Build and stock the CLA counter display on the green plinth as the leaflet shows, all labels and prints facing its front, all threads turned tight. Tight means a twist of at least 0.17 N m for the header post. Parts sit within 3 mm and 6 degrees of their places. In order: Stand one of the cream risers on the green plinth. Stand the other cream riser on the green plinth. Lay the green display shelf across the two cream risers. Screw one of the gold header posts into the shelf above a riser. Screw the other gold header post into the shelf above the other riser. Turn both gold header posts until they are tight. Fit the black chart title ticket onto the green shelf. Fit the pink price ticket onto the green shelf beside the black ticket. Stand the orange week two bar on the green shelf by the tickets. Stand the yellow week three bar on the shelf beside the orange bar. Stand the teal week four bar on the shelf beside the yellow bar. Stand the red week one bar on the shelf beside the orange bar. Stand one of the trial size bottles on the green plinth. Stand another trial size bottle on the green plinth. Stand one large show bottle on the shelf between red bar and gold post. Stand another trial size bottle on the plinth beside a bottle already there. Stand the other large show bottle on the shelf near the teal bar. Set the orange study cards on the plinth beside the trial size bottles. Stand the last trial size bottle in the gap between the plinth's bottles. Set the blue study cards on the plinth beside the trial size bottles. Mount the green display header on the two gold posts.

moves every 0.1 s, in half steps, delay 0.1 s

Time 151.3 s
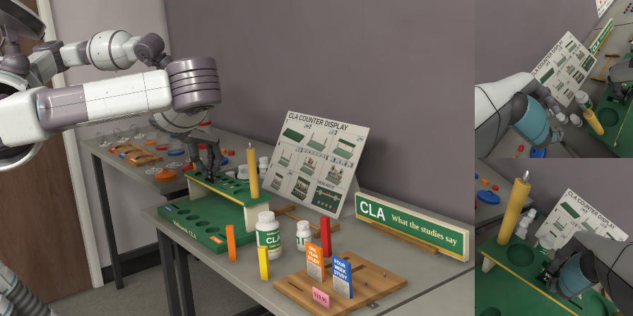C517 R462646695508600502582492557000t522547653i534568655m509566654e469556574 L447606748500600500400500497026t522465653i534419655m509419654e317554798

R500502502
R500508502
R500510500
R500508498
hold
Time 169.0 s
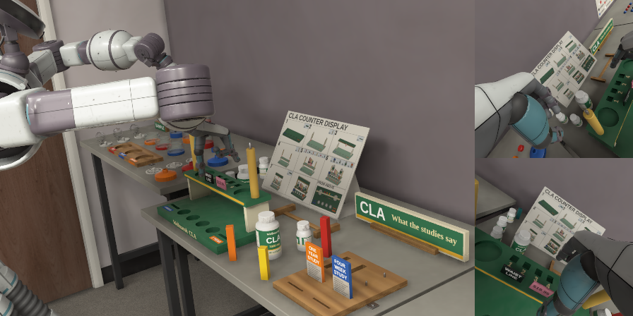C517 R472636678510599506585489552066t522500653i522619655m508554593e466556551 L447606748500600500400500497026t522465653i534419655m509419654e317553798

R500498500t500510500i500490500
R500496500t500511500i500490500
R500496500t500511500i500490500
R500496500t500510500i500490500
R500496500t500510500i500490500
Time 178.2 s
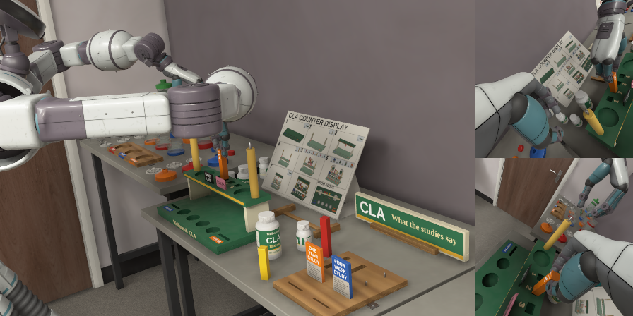C517 R474631697500600504453497588004t522542653i525576654m509556579e469569564 L447606748500600500400500497026t522465653i534419655m509419654e317554798

R500508502
hold
hold
hold
R502506500e501494504
R502512500e500498500
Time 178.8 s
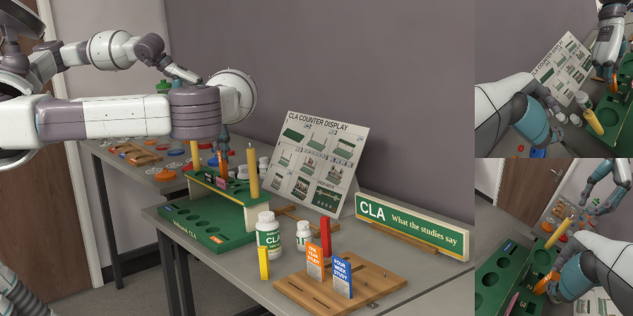C517 R474633698500600504453497588004t522542653i525576654m509556579e469569564 L447606748500600500400500497026t522465653i534419655m509419654e317554798

R502510500
hold
hold
hold
R500502500t504516495i502484495
Rt501506499i500494499
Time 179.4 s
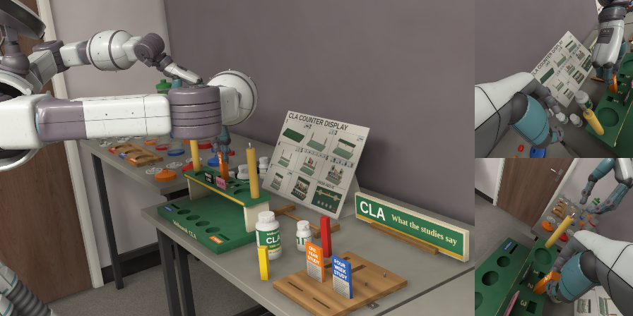C517 R474634698500600504453497588004t522542653i525576654m509556579e469570564 L447606748500600500400500497026t522465653i534419655m509419654e317554798

Rt500499500i500501500
hold
R500500500t500499500
R500498500i500501500
R500496500t501497500i500502500
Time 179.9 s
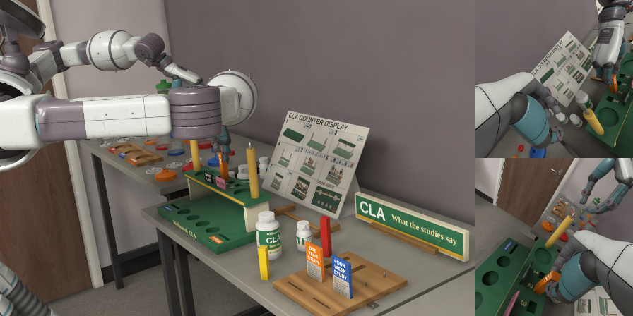C517 R474634698500600504453497588007t522539653i525578655m509556579e469570564 L447606748500600500400500497026t522465653i534419655m509419654e317554798

R500492500t500492500i499507500m500499504
R500476500t500492500i498507500m500500507
R500454498500502500500i498504500m500500507
R504428486500510500500t500498500m500500507e498454482
R506414470498518500500m500499506e493438459
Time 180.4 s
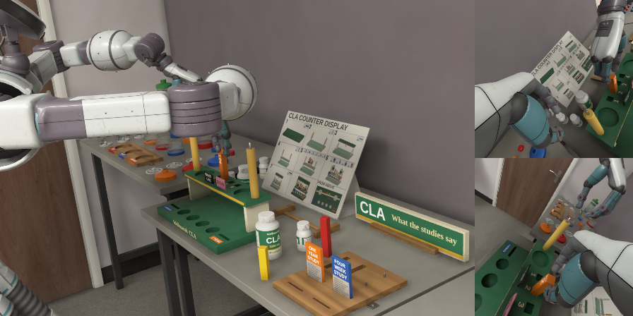C517 R475626697500600504455497589018t522531653i523585655m509555587e469565563 L447606748500600500400500497026t522465653i534419655m509419654e317554798

R513416443498534500500m500499505e485432428
R516428421500548500500m500500503e474430400
R522444404500560500500m500500502e462430380
R523456398500564500500e454434381
R523466396500566500500e449442389
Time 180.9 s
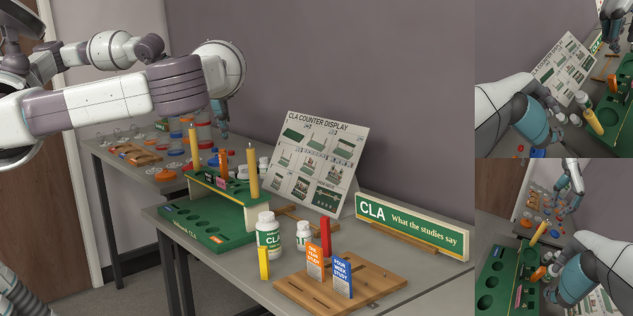C517 R479608677503600503497497600018t522531653i523585655m509554593e461547538 L447606748500600500400500497026t522465653i534419655m509419654e317554798

R523476394498566502500e446446399
R525482392498568502500
R525482392500570500500
R524496390498570500500e448488419
R526500390498570502500e452494432
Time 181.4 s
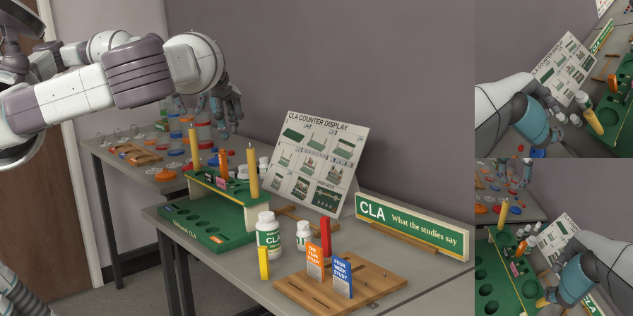C517 R485604649503600502554497584018t522531653i523585655m509554593e447539513 L447606748500600500400500497026t522465653i534419655m509419654e317554798

R527508393498570502500e455500438
R527512395498568500500e459508442
R525524394496568500500e466514451
R527528395496568500500e471520458
R525540396498566502500e476524467
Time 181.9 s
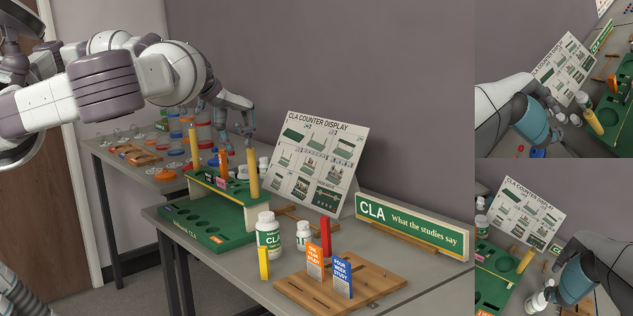C517 R491608621502600501592498538018t522531653i523585655m509554593e436542499 L447606748500600500400500497026t522465653i534419655m509419654e317554798

R525552400498564502500e481524473
R524556406496560501500e487522478
R521570412496556501500e494526487
R520578422496550501500e499526492
R517590432496544501500e504530499
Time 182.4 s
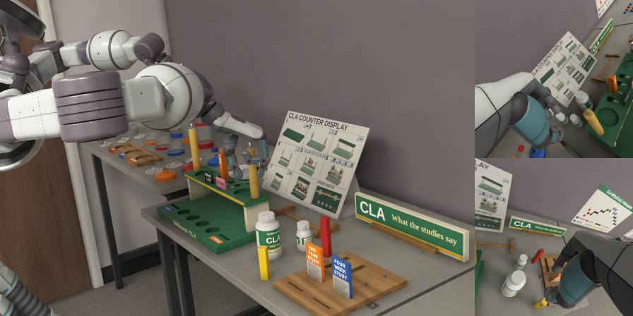C517 R497625596501600500599499484018t522531653i523585655m509554593e432549492 L447606748500600500400500497026t522465653i534419655m509419654e317554798

R513596441498538502500e506534499
R512602453498532500500e513536508
R508608465498522500500e517534512
R505606476498514500500e518534514
R504590486498508500500e517530512
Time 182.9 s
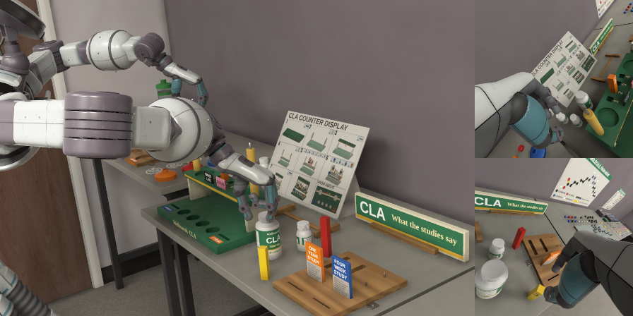C517 R500649586500600500593500464018t522531653i523585655m509554593e435558493 L447606748500600500400500497026t522465653i534419655m509419654e317554798

R501568494e516526516
R500538500e511514511
hold
hold
hold
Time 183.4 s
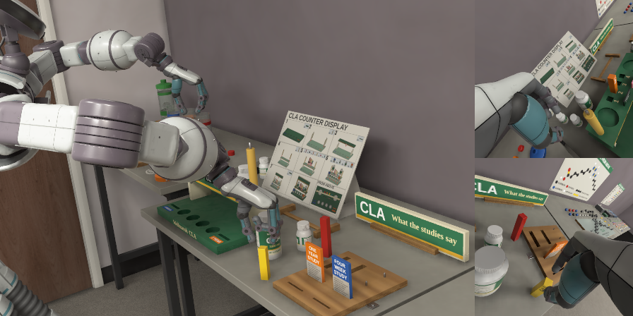C517 R500658586501600499593499462018t522531653i523585655m509554593e437561495 L447606748500600500400500497026t522465653i534419655m509419654e317554798

R500520500
R500538500
R500546500
R500536500
R500522500
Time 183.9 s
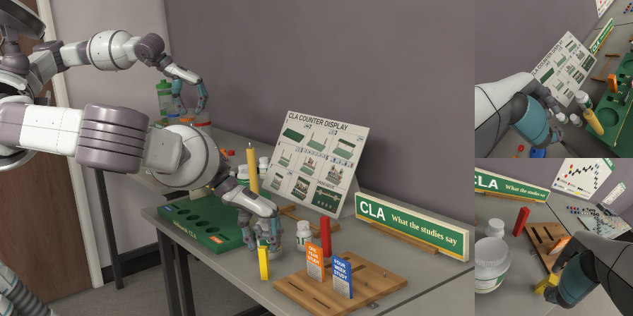C517 R500666586501600499593499462018t522531653i523585655m509554593e438564497 L447606748500600500400500497026t522465653i534419655m509419654e317554798

hold
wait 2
Rt500501500i500498500
Rt500505500i501495500
hold
Rt500504500i501495500
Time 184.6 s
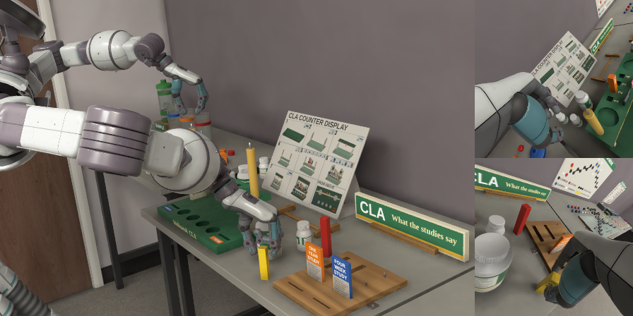C517 R500667586501600499593499462014t522534653i523582655m509554593e439565497 L447606748500600500400500497026t522465653i534419655m509419654e317554798

Rt500504500i500495500
Ri500495500
Rt499504500i500495500
Rt500501500i500499500
Rt500507498i501492498m500500499
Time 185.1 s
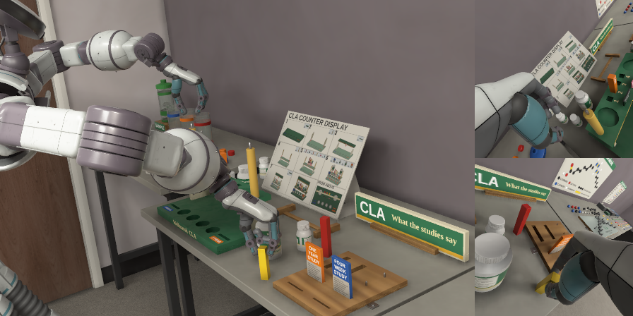C517 R500667586501600499593499462007t521538653i524576655m509554593e439565497 L447606748500600500400500497026t522465653i534419655m509419654e317554798

Rt502516495i503484494m500500496
R500496500t503522492i504477491
R500474500m500500496e495484493
R500448500t503522493m500500496e489476489
R499416506500498500500m500500496e486466486
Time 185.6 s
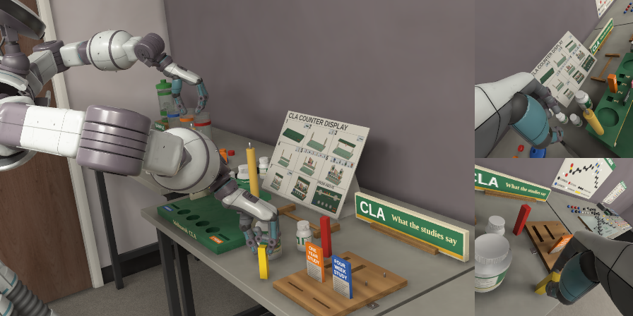C517 R500664586501600499593499463004t521540652i524574654m509554588e438562496 L447606748500600500400500497026t522465653i534419655m509419654e317554798

R497398512m500500496e484460484
R496388520500494502500e485460488
R495388528500492502500m500500496e491460495
R493392537500490500500e499460506
R492394545498488500500m500500496e508456517
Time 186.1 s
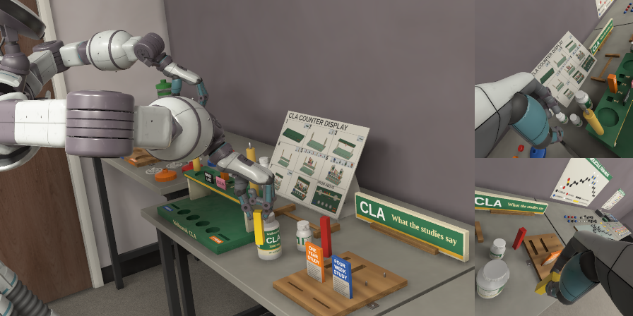C517 R499637590501600500594499467004t521540653i524574654m509555582e435553494 L447606748500600500400500497026t522465653i534419655m509419654e317554798

R489398555498486502500e515456524
R488400563500486502500m500501498e516452530
R485410571500482500500e520454535
R485414575500480500500e521454539
R484418583500478500500e525454545
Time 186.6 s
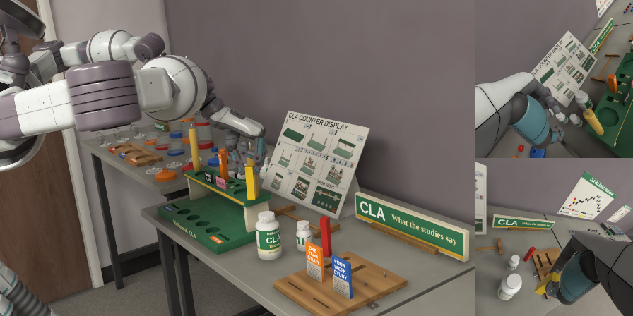C517 R495612606501600499598499480004t521540653i524574654m509555579e439541501 L447606748499600500400499497026t522465653i534419655m509419654e317554798

R483428589500478502500e528454552
R482436595500476502500e529454558
R480442598500474500500e529460560
R479448602500474500500e530462566
R479462606502474500500e532470570
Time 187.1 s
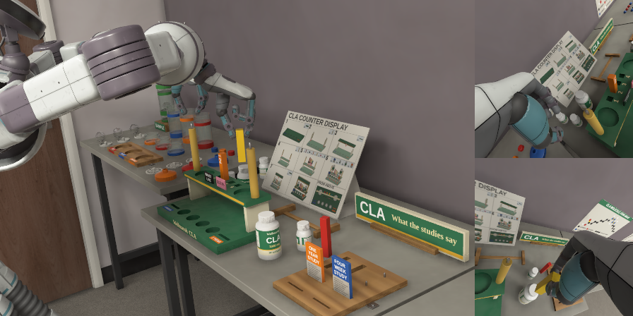C517 R490594632501600499600499503004t521540653i524574654m509555578e447530517 L447606748499600500400499497026t522465653i534419655m509419654e317554798

R478470610502472500500e531472574
R478484610502470500500e531480576
R476498612502470500500e533490579
R478512612502470500500e534502581
R478530608502472500500e534510585
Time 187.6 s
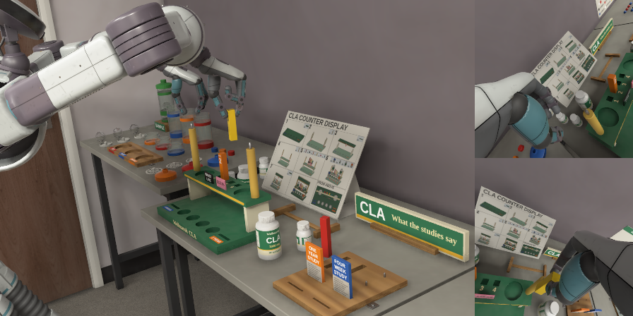C517 R485590658501600499597500526004t521540653i524574654m509555578e455525538 L447606748500600500400500497026t522465653i534419655m509419654e317554798

R481546602502474500500e532518581
R481564590502476500500e531530574
R484580579502478498500e530542568
R488594563502482498500e527546556
R490606549502488500500e526556548 Le500504502
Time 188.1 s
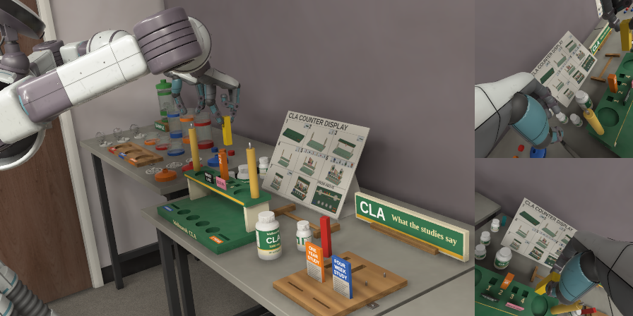C517 R480604682501600498589500546004t521540653i524574654m509555578e463532557 L447606748500600500400500497026t522465653i534419655m509419654e317554798

R494606535502492500500e522558533
R495606522502494500500e519562527
R499594510e514554518
R500572502e509542507
R500536500502500498500
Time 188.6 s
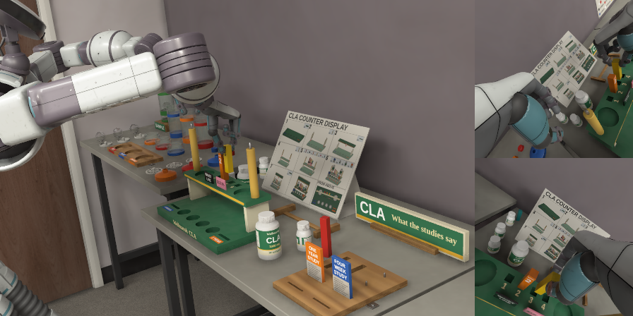C517 R479630689501600498586500551004t521540653i524574654m509555578e467545564 L447606748500600500400500497026t522465653i534419655m509419654e317554798

hold
hold
hold
R502504500502504498500
R502506500502508496500t505522493
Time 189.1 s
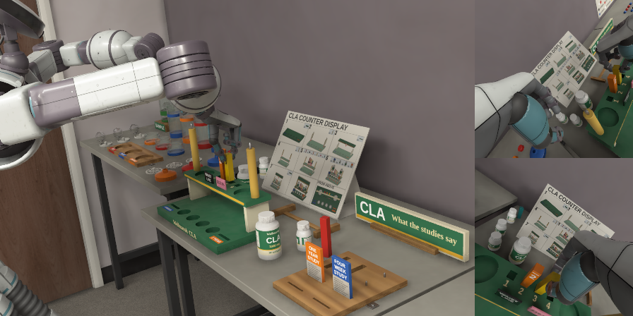C517 R479633689501600499586499551004t521540653i524574654m509555578e467547564 L447606748500600500400500497026t522465653i534419655m509419654e317553798

R500510500
R500508500
R500510500
R500510500
R500508498
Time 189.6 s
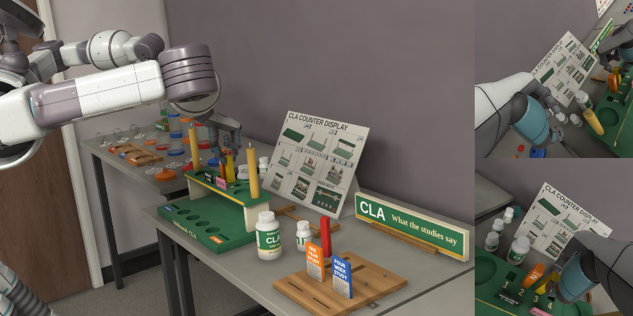C517 R479635689503600500588497548004t522540653i524574654m509555578e468549565 L447606748500600500400500497026t522465653i534419655m509419654e317553798

R500508498
hold
hold
R500496500
R500486500
R500486500
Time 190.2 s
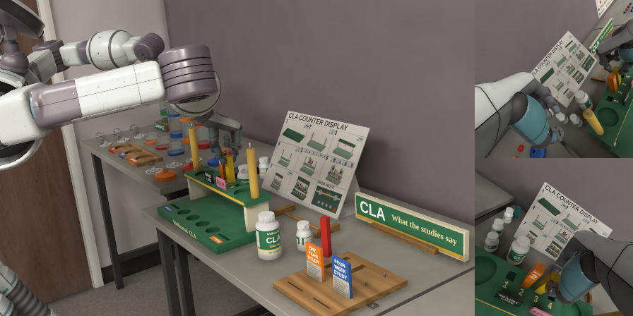C517 R479634689503600500588497548004t522540653i524574654m509555578e468548565 L447606748500600500400500497026t522465653i534419655m509419654e317553798

hold
hold
hold
R502502500500498500500
R502506500498496500500
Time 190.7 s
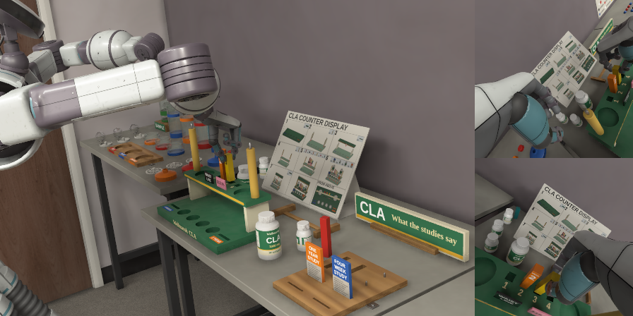C517 R479633689503600500587497549004t522540653i524574654m509555578e468548565 L447606748500600500400500497026t522465653i534419655m509419654e317553798

R500508498498496500500e500494500
R500508500
R500510500
R500510500
R500510498
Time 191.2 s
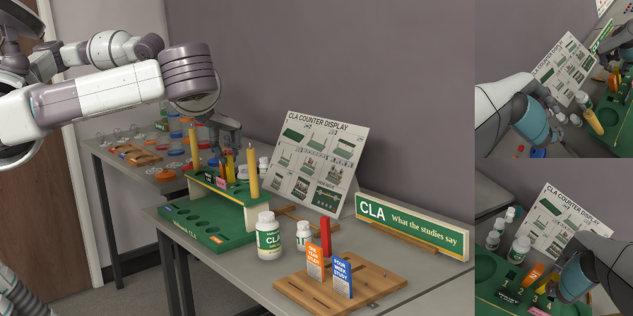C517 R480635689503600499586498550004t522540653i524574654m509555578e468548565 L447606748500600500400500497026t522465653i534419655m509419654e317554798

hold
hold
hold
R500506500
R500510500
R500510500
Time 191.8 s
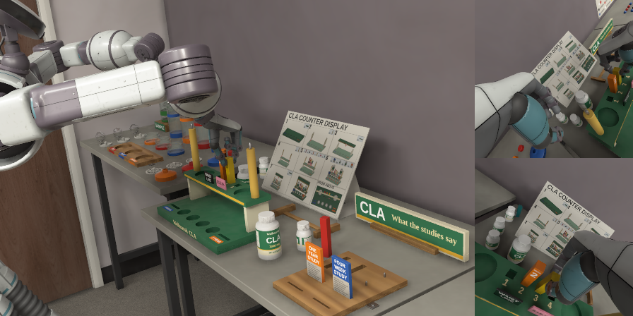C517 R480637689503600499586498550004t522540653i524574654m509555578e468549565 L447606748500600500400500497026t522465653i534419655m509419654e317554798

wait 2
R500500500t503522493
hold
Lt499505502i499493502m500504498
Lt499519503i497477503m498519483
Lt500533501i495467501m498527460
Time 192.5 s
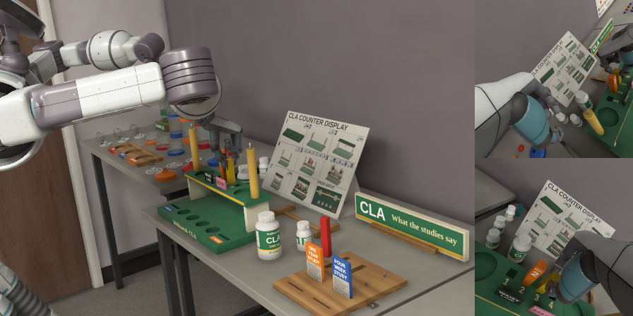C517 R480637689503600499586498550004t522540653i524574654m509555578e468550565 L447606748500600500400500497031t521469654i533414656m509422652e317554798

Lt501537498i492463496m500521452
Lt501527497i493476496m501507464
Lt500517497i494487497m501501483
Lm501500493
Li498499499m500499495
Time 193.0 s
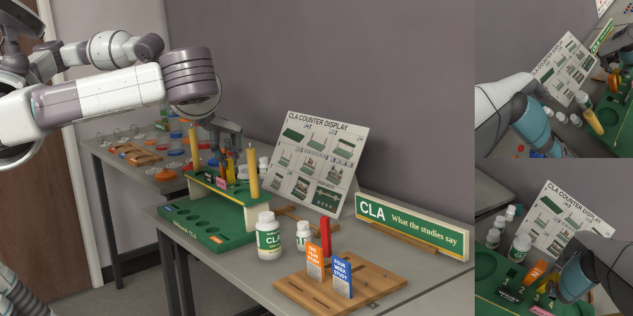C517 R480637689503600499586498550004t522540653i524574654m509555578e468550565 L447606748500600500400500497083t522512652i523372653m508447598e317554798

Rt502517495i503484495 L504500502t500498500i499502500
R500502500t501506499i501494499 L521502513500502500500t500494501i499504501
Rt500499500i500501500 L541504523500506500500t500492501i500505500
L566506536500508500500t500490501i500505500
R502502500 L585506547500510500500t500490501i500507499e559478495
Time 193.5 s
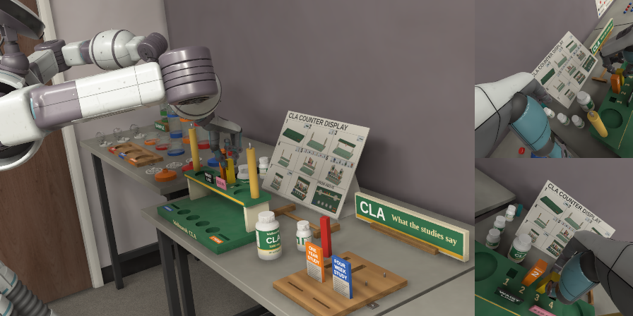C517 R480637689503600499586497550007t522539653i524576655m509555578e468550565 L452607751500600500400500500071t522506653i522383656m508446593e323552798

R502500500t501499500i500500499 L594508552500510500500t499489500e571476493
R502498500t500497500i499502500 L596508554500510498500t500489500e574482491
R500494500t500495500i499506500m500499503 L596506554500512498500t500490500i500502499e576488489
R498492500t500495500i499506500m500500505 L596506556500512498500t500491500i500506500e580490486
R498478500t499498500m500497507 L596508556500510498500t500490500i500509500e583494484
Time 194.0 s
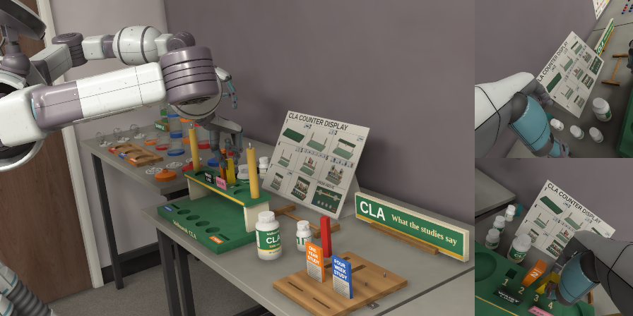C517 R480637689503600499587498550013t522534653i523580655m509555580e468549565 L476608764499600499401499510052t522490654i522390655m508446593e342548796

R500458498m500499508 L596510556500510498500t500491500i500510500e585502480
R503428492m500501505e490454483 L598508555502510498500t500491500i500510500e588506475
R504414480m500501505e486446468 L596510554502510498500t500491500i500510500e594512471
R507410457e481446443 L596510552502512498500t500491500i500510500e597516466
R510422433m500500503e476460420 L594514554500512498500t500492500i501511500e597526462
